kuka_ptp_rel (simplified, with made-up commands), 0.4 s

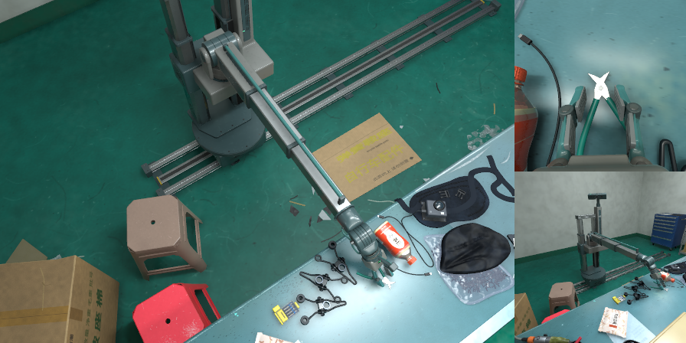R joints 2 92 275 283 12 -53 162, 1211 0 19, 63 14 -76, 22 -98 0, 41. Torso joints 396. Base. Camera 1262 -529 1565, -39 22 -90, 54 84 -3

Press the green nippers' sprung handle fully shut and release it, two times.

PTP_REL {A1 0.08, A2 0.00, A3 7.8, A4 7.8, A5 0.07, A6 -0.01, A7 -0.10}
GRIP(41.6)
